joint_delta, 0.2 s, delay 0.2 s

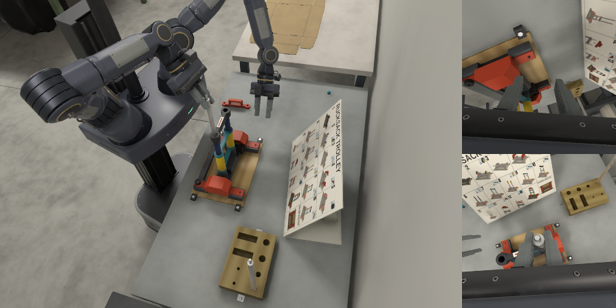R joints 18 33 86 123 105 -81 -86, 374 -41 433, 58 1 -82, 1 -100 0, 14. L joints 48 43 23 116 12 21 35, 407 219 155, 21 -58 -79, 95 -8 31, 46. Torso joints 587. Base. Camera 855 -544 1095, -39 46 -80, 84 54 -10

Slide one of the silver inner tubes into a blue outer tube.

R452571387580383540616486 L500499500500500501500500 B500500500
